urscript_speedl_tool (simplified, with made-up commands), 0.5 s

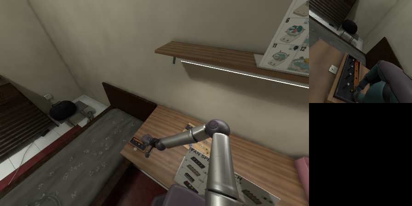R -81 844 393, -14 98 14, -76 -20 62, 0, tips 15 39 124, 17 51 125, 6 45 63, -10 43 55, -22 42 50. Base. Camera 896, 0 69 73, 100 0 0

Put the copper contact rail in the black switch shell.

speedl(in_tool([-0.002, -0.002, 0.008, 0.00, 0.00, 0.00]), a=5)
rq_move(255)
set_thumb([0.000, 0.000, 0.000])
set_index([0.000, 0.000, 0.000])
set_middle([0.000, 0.000, 0.000])
set_ring([0.000, 0.000, 0.000])
set_little([0.000, 0.000, 0.000])
set_base([0.000, 0.000, 0.000])
